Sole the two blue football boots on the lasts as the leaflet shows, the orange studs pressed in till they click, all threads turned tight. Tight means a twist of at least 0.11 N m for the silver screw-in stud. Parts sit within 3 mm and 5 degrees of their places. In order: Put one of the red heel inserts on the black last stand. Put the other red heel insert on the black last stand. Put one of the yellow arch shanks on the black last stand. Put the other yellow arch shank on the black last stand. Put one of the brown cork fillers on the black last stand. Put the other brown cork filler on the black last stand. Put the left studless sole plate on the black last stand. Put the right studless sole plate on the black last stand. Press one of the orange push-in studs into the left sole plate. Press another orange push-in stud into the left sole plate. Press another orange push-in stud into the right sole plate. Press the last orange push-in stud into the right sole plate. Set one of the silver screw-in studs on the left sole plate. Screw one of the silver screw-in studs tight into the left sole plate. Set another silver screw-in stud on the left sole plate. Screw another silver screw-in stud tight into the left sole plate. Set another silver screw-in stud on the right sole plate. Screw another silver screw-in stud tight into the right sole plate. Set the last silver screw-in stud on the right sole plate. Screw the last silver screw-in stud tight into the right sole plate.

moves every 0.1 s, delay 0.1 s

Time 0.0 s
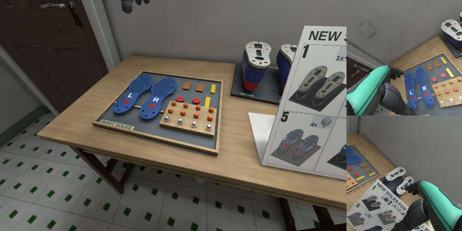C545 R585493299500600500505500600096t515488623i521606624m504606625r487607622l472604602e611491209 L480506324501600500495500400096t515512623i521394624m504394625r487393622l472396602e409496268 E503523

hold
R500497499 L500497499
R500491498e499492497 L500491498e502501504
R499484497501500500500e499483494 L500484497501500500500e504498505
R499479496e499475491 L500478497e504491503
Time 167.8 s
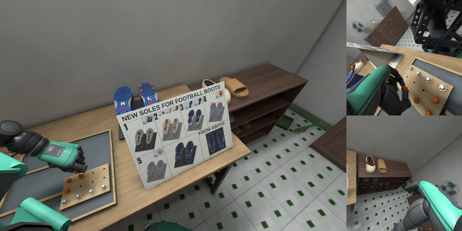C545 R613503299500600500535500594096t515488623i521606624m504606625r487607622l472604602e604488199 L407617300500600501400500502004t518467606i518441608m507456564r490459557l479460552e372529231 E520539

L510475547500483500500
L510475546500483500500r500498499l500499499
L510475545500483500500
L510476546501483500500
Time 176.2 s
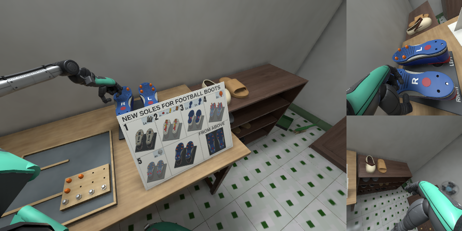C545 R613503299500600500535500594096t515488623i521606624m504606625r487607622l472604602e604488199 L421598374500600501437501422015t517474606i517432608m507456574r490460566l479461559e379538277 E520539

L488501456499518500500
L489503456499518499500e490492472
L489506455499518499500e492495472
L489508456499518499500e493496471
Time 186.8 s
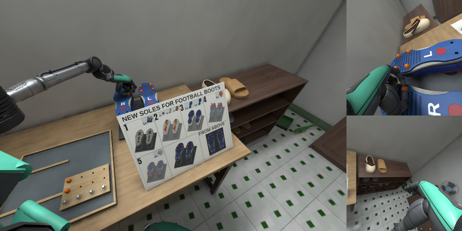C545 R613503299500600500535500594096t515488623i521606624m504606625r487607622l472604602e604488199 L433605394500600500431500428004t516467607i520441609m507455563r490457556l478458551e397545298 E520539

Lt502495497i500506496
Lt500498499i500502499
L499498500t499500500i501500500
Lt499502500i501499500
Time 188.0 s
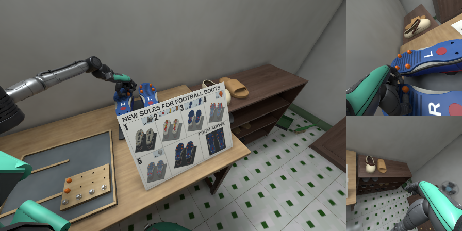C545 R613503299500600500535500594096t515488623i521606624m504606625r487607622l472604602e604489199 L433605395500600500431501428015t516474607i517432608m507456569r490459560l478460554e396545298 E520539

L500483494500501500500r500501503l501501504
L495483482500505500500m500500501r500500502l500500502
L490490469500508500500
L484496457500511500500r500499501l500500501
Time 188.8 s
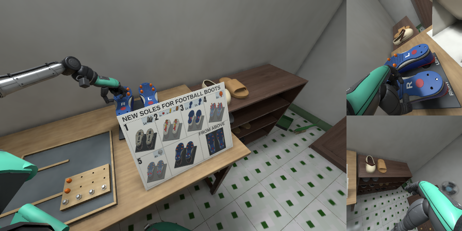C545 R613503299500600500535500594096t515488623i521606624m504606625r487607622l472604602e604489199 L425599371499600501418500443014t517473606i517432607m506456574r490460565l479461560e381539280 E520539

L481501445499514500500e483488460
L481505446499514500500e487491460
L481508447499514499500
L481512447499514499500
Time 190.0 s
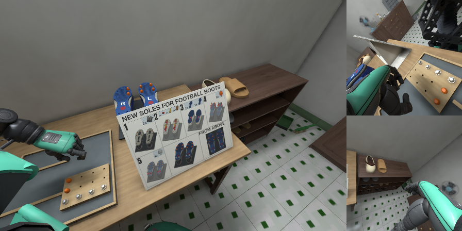C545 R613503299500600500535500594096t515488623i521606624m504606625r487607622l472604602e604488199 L402615304499600502400499499014t517473606i517432607m506456574r490460566l479461560e372526234 E520539

L486523459499512500500
L491523474499507500500
L495521488
L498513497
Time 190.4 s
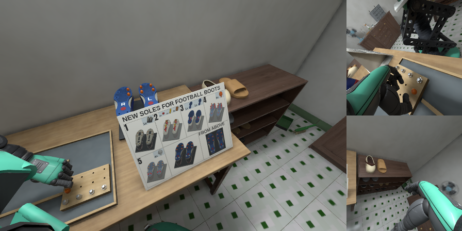C545 R613503299500600500535500594096t515488623i521606624m504606625r487607622l472604602e604489199 L396625288500600501401499514014t517473606i517432607m506456574r490460566l479461560e373526229 E520539

hold
hold
hold
hold
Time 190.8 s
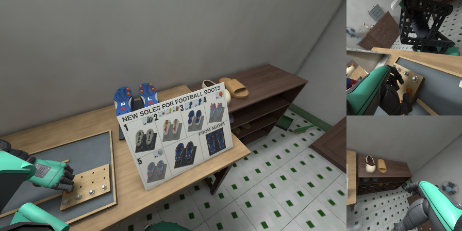C545 R613503299500600500535500594096t515488623i521606624m504606625r487607622l472604602e604489199 L395628287500600501401499515014t517473606i517432607m506456574r490460566l479461560e373527230 E520539

hold
L501500500
hold
hold
L500500500
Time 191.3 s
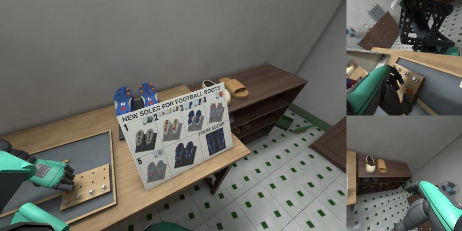C545 R613503299500600500535500594096t515488623i521606624m504606625r487607622l472604602e604489199 L396628287499600501401499515014t517473606i517432607m506456574r490460566l479461560e373527230 E520539

hold
L500501500
L500509500
L500516500
L500515500
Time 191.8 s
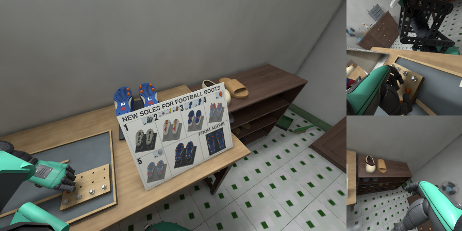C545 R613503299500600500535500594096t515488623i521606624m504606625r487607622l472604602e604489199 L396631287500600501401499515014t517473606i517432607m506456574r490460566l479461560e372527231 E520539

L500510500
L500505500
hold
hold
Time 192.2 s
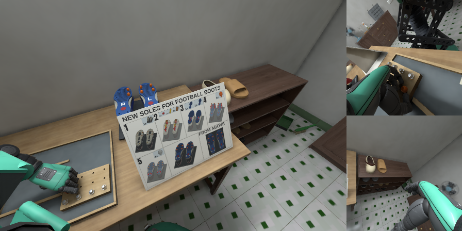C545 R613503299500600500535500594096t515488623i521606624m504606625r487607622l472604602e604489199 L396635287500600501401499515014t517473606i517432607m506456574r490460566l479461560e372529234 E520539

Lt500498500i500503500
Lt500495500i500505500
hold
Li500505500
Li500505500
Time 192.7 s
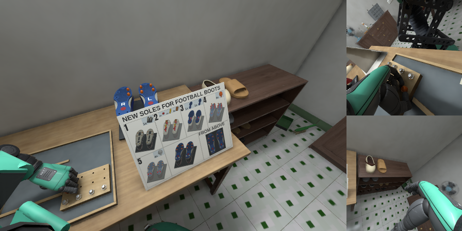C545 R613503299500600500535500594096t515488623i521606624m504606625r487607622l472604602e604489199 L396635287499600501401499515008t517469606i518436608m506456574r490460566l479461560e372529234 E520539

Lt500499500i500505500
Lt500498500i500505500
Lt500501499i500501499
Lt501499498i501502498m500500499r500499499l500500499
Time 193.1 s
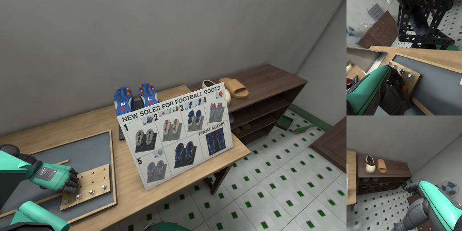C545 R613503299500600500535500594096t515488623i521606624m504606625r487607622l472604602e604489199 L396635287499600501401499515005t517468607i518440608m506456574r490460566l479461560e372529234 E520539

Lt501496497i501504497m500500497r500500497l500500497
Lt501495498i501505498l501500497
L500495500t500495499i500506498m500500497r500500497
L500491500t500495499i501506498m500500497r500500497l501499498
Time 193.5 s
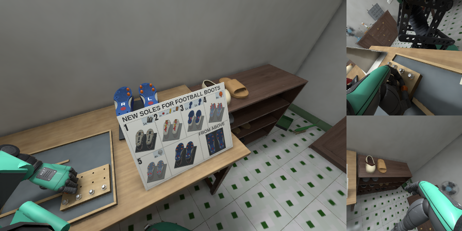C545 R613503299500600500535500594096t515488623i521606624m504606625r487607622l472604602e604489199 L396634287499600501401499515004t518467605i518441607m506456571r490460563l479461557e372529234 E520539

L500488500i501507497m500500497l500500498
L500487500m500500497r500500497l500500498
L500482501m500500497r500500497l500500498
L500478503
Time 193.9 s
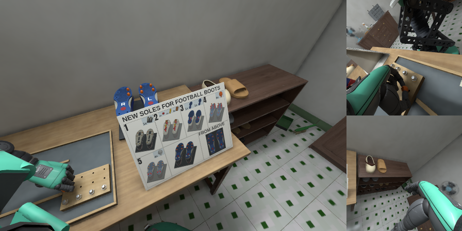C545 R613503299500600500535500594096t515488623i521606624m504606625r487607622l472604602e604489199 L396629287499600501401499515004t517467606i518441608m506456568r491460560l479461555e372527231 E520539

L502481509500497500500m500500497r500499497l500499498
L503485516500493499500
L505486529500489499500
L507485541500485500500m500499498r499499499l500499499
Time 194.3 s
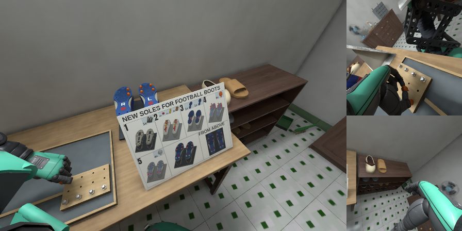C545 R613503299500600500535500594096t515488623i521606624m504606625r487607622l472604602e604489199 L397621292500600501400500508004t517467606i518441608m506456564r491459557l479460552e373526229 E520539

L508485547500483500500
L509484548500482500500
L509483547500482500500r500498499l500499499
L508483547500482500500
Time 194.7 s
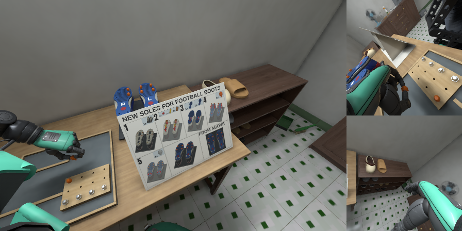C545 R613503299500600500535500594096t515488623i521606624m504606625r487607622l472604602e604489199 L400614312500600500402500483004t517467606i518441608m506455563r490458557l478459552e372527237 E520539

L508484547501482500500
L508484548501483500500
L508484548501483500500
L509483547501482501500
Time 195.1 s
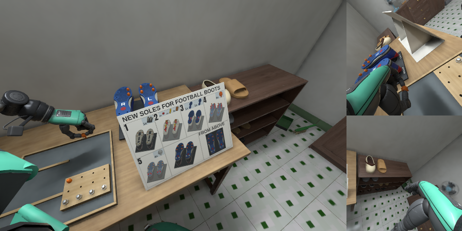C545 R613503299500600500535500594096t515488623i521606624m504606625r487607622l472604602e604489199 L404607333501600500409501458004t517467606i518441608m506455563r490457556l478458551e371529247 E520539

L508483547501482501500
L508484546501482500500
L508486543501482500500
L507489540500483501500
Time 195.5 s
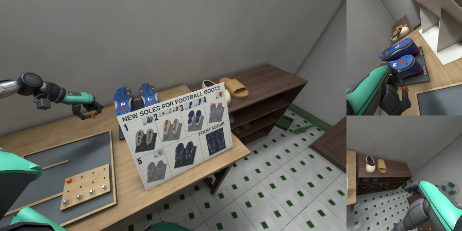C545 R613503299500600500535500594096t515488623i521606624m504606625r487607622l472604602e604489199 L407600352501600500424501435004t517467606i518441608m506455563r490457556l478458551e373531258 E520539

L507491543500484501500
L508492547501484501500
L508495549501483501500
L508498550501483501500
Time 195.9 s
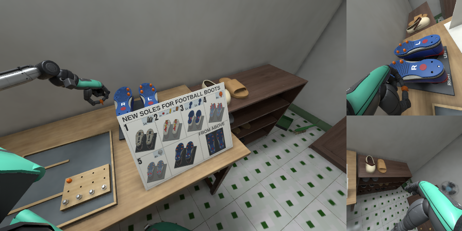C545 R613503299500600500535500594096t515488623i521606624m504606625r487607622l472604602e604489199 L411596371501600500442500419004t517467606i518441608m506455563r490457556l478458551e376535271 E520539

L508499550501483501500
L508500547501483501500
L507502542501484501500
L506507535501486501500e523505528
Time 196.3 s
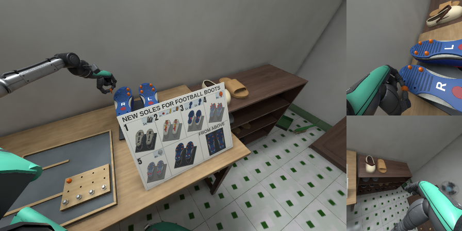C545 R613503299500600500535500594096t515488623i521606624m504606625r487607622l472604602e604489199 L415596392502600499464500407004t517467606i518441608m506455563r490457556l478458551e385541286 E520539

L504511525501490501500
L501513516501494502500
L500510508
hold
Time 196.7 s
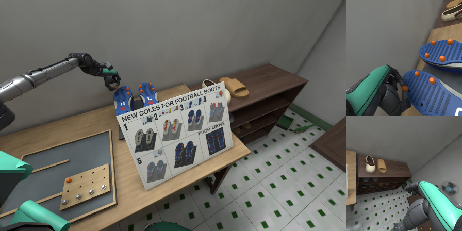C545 R613503299500600500535500594096t515488623i521606624m504606625r487607622l472604602e604488199 L416600401501600500476500403004t517467606i518441608m506455563r490457556l478458551e393543295 E520539

hold
hold
hold
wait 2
L499499500
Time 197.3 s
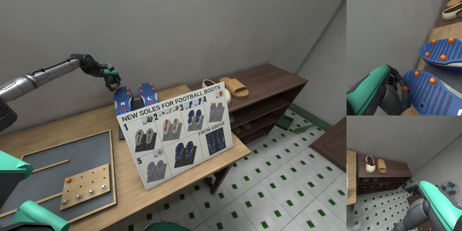C545 R613503299500600500535500594096t515488623i521606624m504606625r487607622l472604602e604488199 L416600402500600500476500403004t517467606i518441608m506455563r490457556l478458551e394544296 E520539

hold
hold
hold
L499503500
L499505500
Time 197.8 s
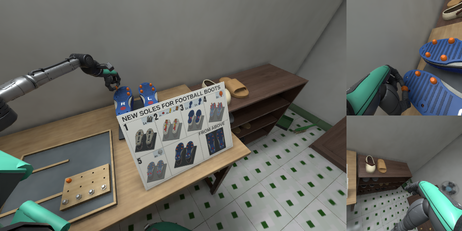C545 R613503299500600500535500594096t515488623i521606624m504606625r487607622l472604602e604488199 L416600402500600500476500403004t517467606i518441608m506455563r490457556l478458551e394544296 E520539

L500506500
L500504500
L500502500
hold
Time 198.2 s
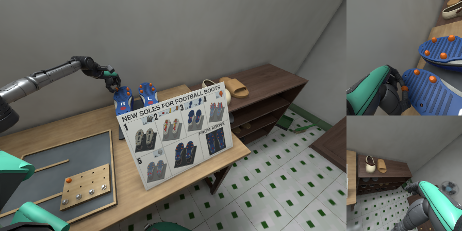C545 R613503299500600500535500594096t515488623i521606624m504606625r487607622l472604602e604488199 L416603402500600500476500403004t517467606i518441608m506455563r490457556l478458551e395544296 E520539

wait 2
L500502500
L500504499
L500505499
L500504500
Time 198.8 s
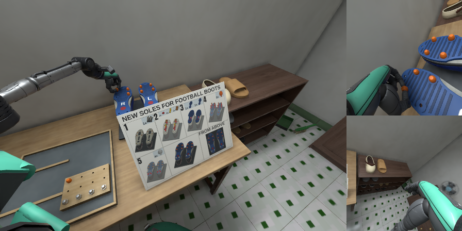C545 R613503299500600500535500594096t515488623i521606624m504606625r487607622l472604602e604488199 L416604402500600500476500403004t517467606i518441608m506455563r490457556l478458551e395545296 E520539

hold
hold
hold
L500502500t501489494i502511494m500500501r500500501l501501501
L500504500t502482490i504517489
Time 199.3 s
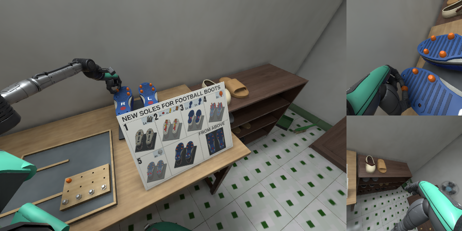C545 R613503299500600500535500594096t515488623i521606624m504606625r487607622l472604602e604488199 L416605402500600500476500403004t517467606i518441608m506455563r490457556l478458551e395545296 E520539

L500505500t502480488i504520487
L500506500t503479488
L500509500m500500499r500500499l500500499
L500511500
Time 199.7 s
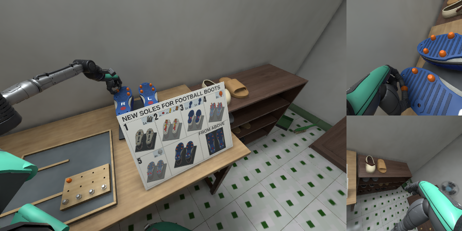C545 R613503299500600500535500594096t515488623i521606624m504606625r487607622l472604602e604488199 L416606402501600501476501403004t517467606i519441608m506455564r490457557l479459552e395546297 E520539

L500513500
L500514500
L500514500
L500513500t503480489i503520488
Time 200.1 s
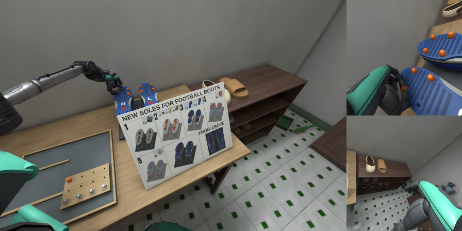C545 R613503299500600500535500594096t515488623i521606624m504606625r487607622l472604602e604489200 L416606403501600502476502403004t517467606i519441608m506455563r490457556l478459551e395546298 E520539

L500509500t503482491i503518490
L500505500t503484492i503517491
L500502500t503485492i503516491
L499499500t503486493i503515492
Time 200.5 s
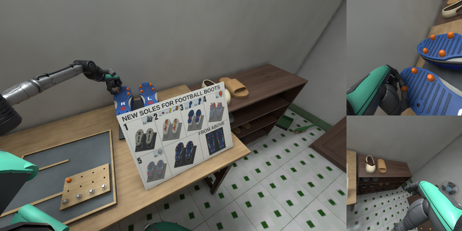C545 R613503299500600500535500594096t515488623i521606624m504606625r487607622l472604602e604488199 L416606402501600501476501403004t516467606i518441608m506455563r490457556l478459551e395546297 E520539

L499497500i503514492
L500496500t502487494i503513493
Lt502488494
Lt501489494i501511493
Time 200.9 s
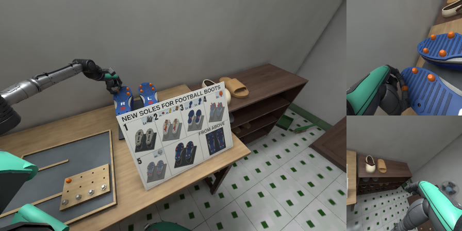C545 R613503299500600500535500594096t515488623i521606624m504606625r487607622l472604602e604488198 L416605402500600500476500403003t518467607i522441609m506455563r490457556l478459551e395546296 E520539

Lt501491495i497510494
Li496509494
L499498500t502494496i500507496
Lt501498499i502503499
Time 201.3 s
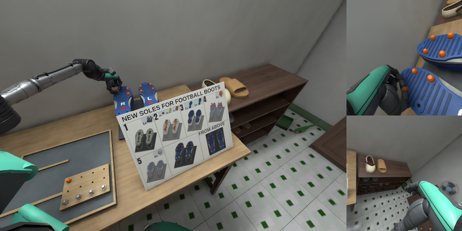C545 R613503299500600500535500594096t515488623i521606624m504606625r487607622l472604602e604488199 L416605402500600500476500403004t516467607i518442609m506455563r490457556l478459551e395545296 E520539

Lt500501500i503500500
Li502498500
Lt499502500
Lt499503501i500497500
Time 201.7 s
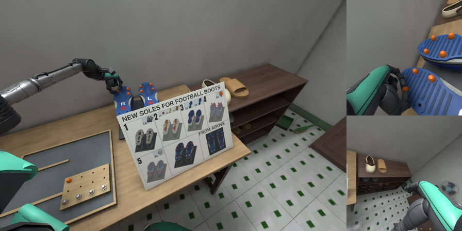C545 R613503299500600500535500594096t515488623i521606624m504606625r487607622l472604602e604488199 L416605402500600500476501403005t517468607i521440609m506455563r490457556l478459551e395545296 E520539

Lt500506500i500493500m500500502r500501501l500501501
Li498493499m500501506r500503503l501502503
Lt501503499m500502507r500502506l500502505
Li498498499m500501507r500501504
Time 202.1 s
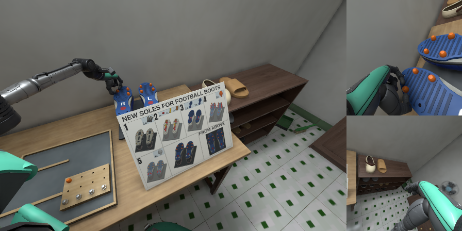C545 R613503299500600500535500594096t515488623i521606624m504606625r487607622l472604602e604488199 L416605402500600500476500403014t516474607i520433608m506456566r490459558l479460553e395545296 E520539

L500498500i498499500m500500506r500500503l500500502
L501492499r500500502l500499503
L502484498i499500500
L502476496500501500500m500500501r500500502
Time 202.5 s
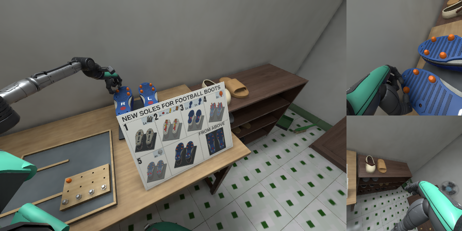C545 R613503299500600500535500594096t515488623i521606624m504606625r487607622l472604602e604488199 L416603402500600500476500403015t517474607i518432608m506457573r490460562l478460557e395545296 E520539

L502473494500503500500r500500502l501500501
L503480491500509500500r500500502
L504490489500514500500r500500502l501500501
L505495487500517499500l500501501
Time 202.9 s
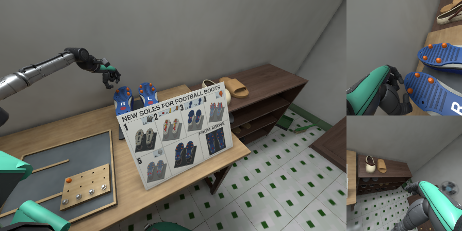C545 R613503299500600500535500594096t515488623i521606624m504606625r487607622l472604602e604488199 L417594399500600501467501406015t517474607i517432608m506457574r490460565l479460558e392542294 E520539

L505495485499517500500
L505495484499517500500
L505494484500517500500
L505495484500516499500
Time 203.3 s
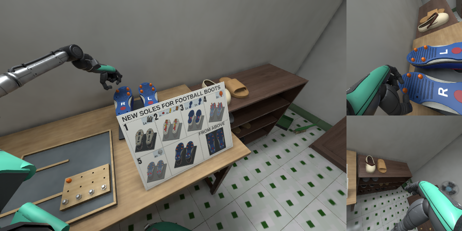C545 R613503299500600500535500594096t515488623i521606624m504606625r487607622l472604602e604488199 L419592392500600501445500417015t517474607i517432608m506457574r490460566l478461559e389542291 E520539

L505495485499515499500
L503497489499512500500
L503497493500508500500
L502499496
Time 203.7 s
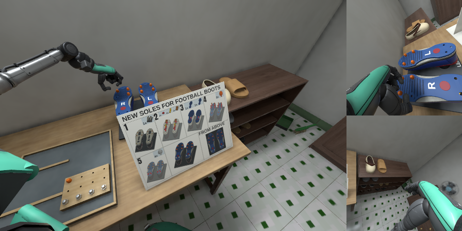C545 R613503299500600500535500594096t515488623i521606624m504606625r487607622l472604602e604488199 L421590387500600501429500429015t517474607i517432608m506457574r490460566l478461559e388542289 E520539

hold
L500500500
hold
B500500501
B502498506
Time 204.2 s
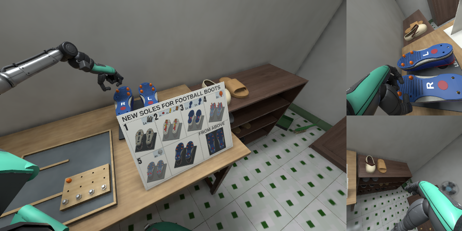C545 R613503299500600500535500594096t515488623i521606624m504606625r487607622l472604602e604488199 L421590386500600501428501431015t517474607i517432608m506457574r490460566l478461559e387542289 E520539

B504496516
B507493528
B511490539
B514487549
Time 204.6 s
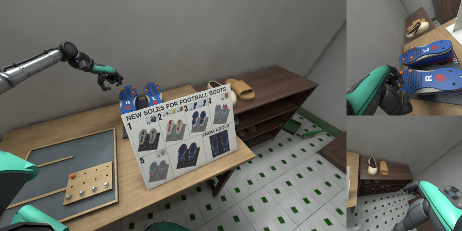C545 R613503299500600500535500594096t515488623i521606624m504606625r487607622l472604602e603489197 L421590386500600501428501430015t517474607i517432608m506457574r490460566l478461559e388542291 E520539

B516486558
B518484566
B520483572
B521481576
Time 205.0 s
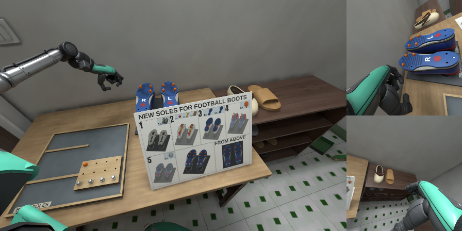C545 R613503299500600500535500594096t515488623i521606624m504606625r487607622l472604602e602488195 L421590386500600501428501430015t517474607i517432608m506457574r490460566l478461559e388542292 E520539

B522481578
B522481579
B522481577
B521481574
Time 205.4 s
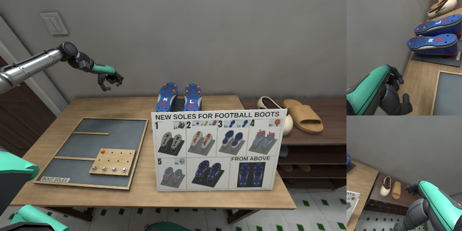C545 R613503299500600500535500594096t515488623i521606624m504606625r487607622l472604602e602488195 L421590386500600501428501430015t517474607i517432608m506457574r490460566l478461559e388542292 E520539

B519483570
B517485563
B515487555
B512489545
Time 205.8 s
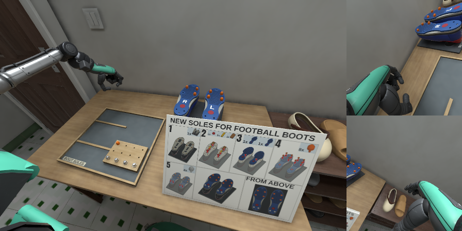C545 R613503299500600500535501594096t515488623i521606624m504606625r487607622l472604602e602488196 L421590386500600501428501430015t517474607i517432608m506457574r490460566l478461559e388541291 E520539

B509491535
B507494523
B503497512
hold
